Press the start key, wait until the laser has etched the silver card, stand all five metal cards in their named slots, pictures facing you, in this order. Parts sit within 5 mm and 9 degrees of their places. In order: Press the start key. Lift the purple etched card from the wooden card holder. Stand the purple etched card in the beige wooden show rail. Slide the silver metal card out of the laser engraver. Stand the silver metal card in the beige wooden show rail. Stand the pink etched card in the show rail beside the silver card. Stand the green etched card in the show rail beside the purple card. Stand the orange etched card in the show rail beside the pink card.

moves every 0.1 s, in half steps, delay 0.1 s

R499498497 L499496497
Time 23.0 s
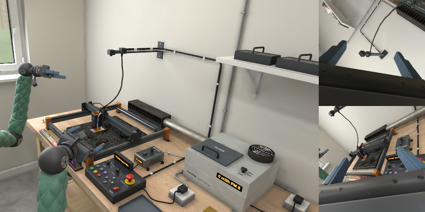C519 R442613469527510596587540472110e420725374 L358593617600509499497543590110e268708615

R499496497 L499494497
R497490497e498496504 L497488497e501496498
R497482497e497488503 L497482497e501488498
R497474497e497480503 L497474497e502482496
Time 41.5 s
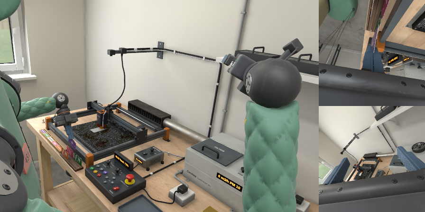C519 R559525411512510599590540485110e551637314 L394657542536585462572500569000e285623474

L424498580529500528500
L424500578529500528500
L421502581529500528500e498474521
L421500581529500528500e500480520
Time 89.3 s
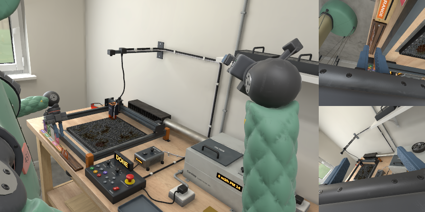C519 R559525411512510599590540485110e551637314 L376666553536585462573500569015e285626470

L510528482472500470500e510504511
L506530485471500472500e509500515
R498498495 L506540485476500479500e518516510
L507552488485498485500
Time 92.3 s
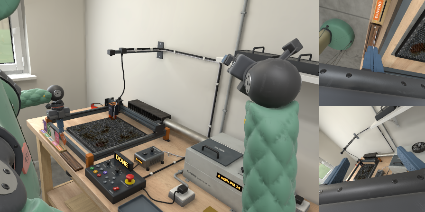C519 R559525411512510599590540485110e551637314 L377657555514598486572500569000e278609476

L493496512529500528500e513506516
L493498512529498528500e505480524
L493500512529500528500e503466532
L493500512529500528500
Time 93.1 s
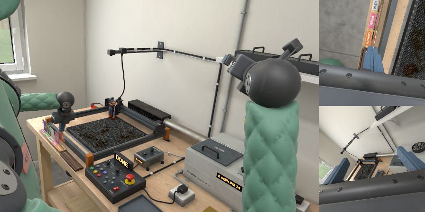C519 R559525411512510599590540485110e551637314 L374659562472591530572500569000e280600486

L495546511527500527500
L494550508523500523500
L496536505516500513500
L496516498
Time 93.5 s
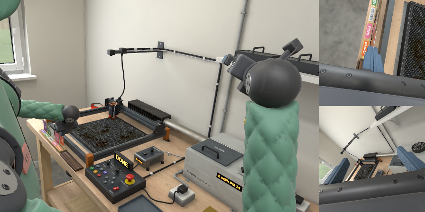C519 R559525411512510599590540485110e551637314 L374668564457579544572500569000e283596493

hold
hold
hold
L501502498
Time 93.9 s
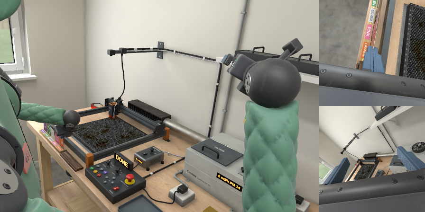C519 R559525411512510599590540485110e551637314 L373670564456577547572500569000e284595494

L501508498499502502500
L501512498
L499514497500500500500
L499514497
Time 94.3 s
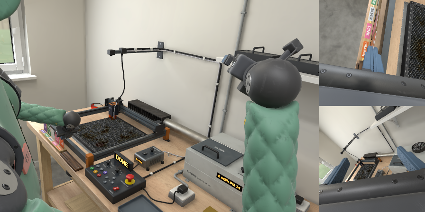C519 R559525411512510599590540485110e551637314 L374673565456577547573501569000e285595495

L499512497
L499506497
hold
hold
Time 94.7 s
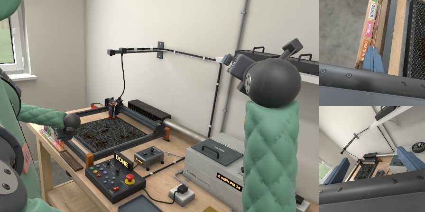C519 R559525411512510599590540485110e551637314 L373675565456577546573500569000e285595495

hold
L499496497500500500515
hold
hold
hold
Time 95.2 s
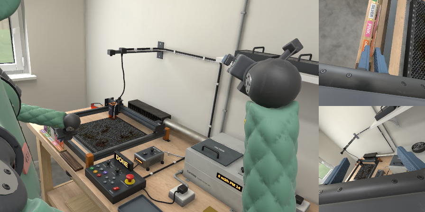C519 R559525411512510599590540485110e551637314 L373675565456577546573500569015e285595495

L500480496498500499500
L502450495495500496500
L495428487494500493540
L478422475492500492540
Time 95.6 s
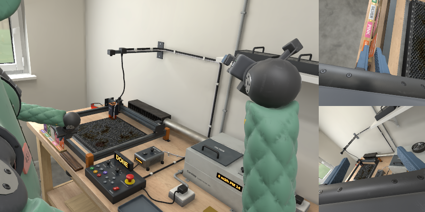C519 R559525411512510599590540485110e551637314 L374671565457578545573501569015e284595494

L458432462492500492540
L442444453492500492540
L433452449492500492540e455530404
L432454451492500492540e467562390
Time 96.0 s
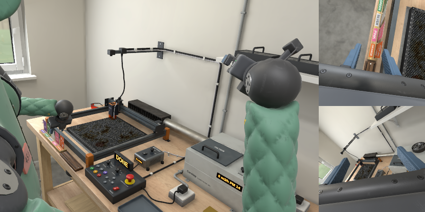C519 R559525411512510599590540485110e551637314 L366658558461583541573500569055e275596481

L440462457493498495533e484580397
L456470466495498496500e495562426
L476482479496500498500e499528467
L489492491
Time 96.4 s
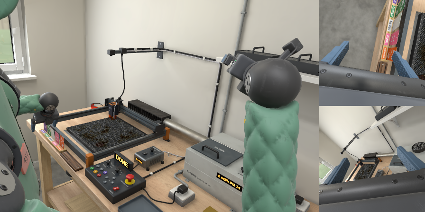C519 R559525411512510599590540485110e551637314 L354650549466587536573500569100e269609458

L496498498500500500500
hold
hold
hold
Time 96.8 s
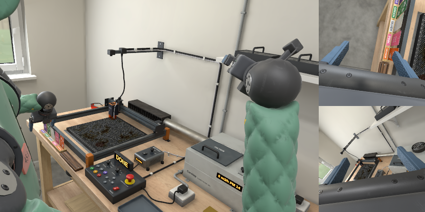C519 R559525411512510599590540485110e551637315 L353650549466587536573500569100e269609457

hold
L500496496
hold
hold
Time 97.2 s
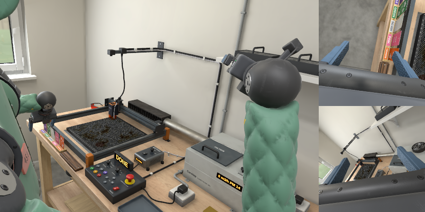C519 R559525411512510599590540485110e551637314 L353650549466587536573500569100e269609457

hold
hold
hold
hold
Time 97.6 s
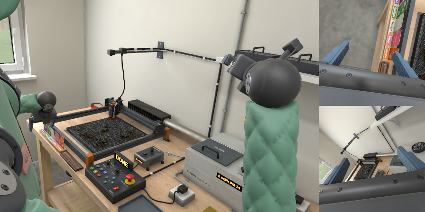C519 R559525411512510599590540485110e551637314 L353650549466587536573500569100e269609457

hold
hold
hold
hold
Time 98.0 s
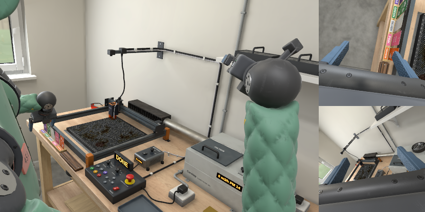C519 R559525411512510599590540485110e551637314 L353650549466587536573500569100e269609457

done
